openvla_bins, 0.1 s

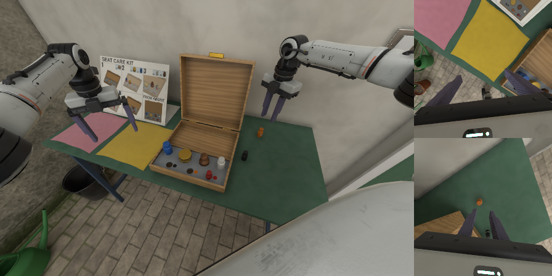R 264 -94 639, 0 70 72, 54 60 -59, 38. L -341 -20 557, 0 69 72, 91 -29 28, 128. Base. Head -24 46. Camera 536, 0 -69 -72

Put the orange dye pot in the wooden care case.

128 134 138 128 128 129 76 128 128 128 128 128 128 255 128 128 128 128 128
